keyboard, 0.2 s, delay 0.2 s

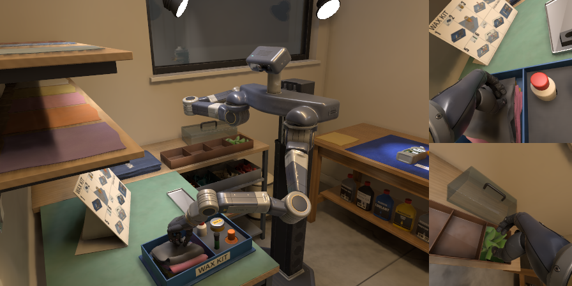R 82 571 1892, 0 100 0, -27 0 96, 36, tips 15 21 124, 24 72 125, 6 72 125, -10 40 66, -21 39 59. L -138 721 899, -2 100 2, 90 3 -43, 6, tips 15 -36 124, 23 -56 125, 6 -57 124, -10 -40 63, -21 -39 57. Base. Camera 1576, -1 35 94, 100 3 0

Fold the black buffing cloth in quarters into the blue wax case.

R> x1 L> a2 w3
